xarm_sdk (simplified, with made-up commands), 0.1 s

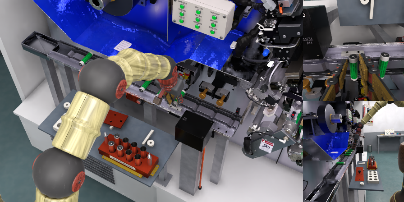R 707 239 192, 31 10 -94, -29 96 0, 28. Base. Camera -29 -457 1428, 42 47 -78, 73 -68 -2
arm.set_servo_cartesian([706.5, 238.7, 192.5, 179.9, 19.1, -163.4])
arm.set_gripper_position(180)
base.move(0.0, 0.0, 0.0)

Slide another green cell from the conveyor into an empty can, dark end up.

arm.set_servo_cartesian([708.1, 238.8, 186.5, 179.9, 19.2, -163.4])
arm.set_gripper_position(2)
base.move(0.0, 0.1, 0.0)
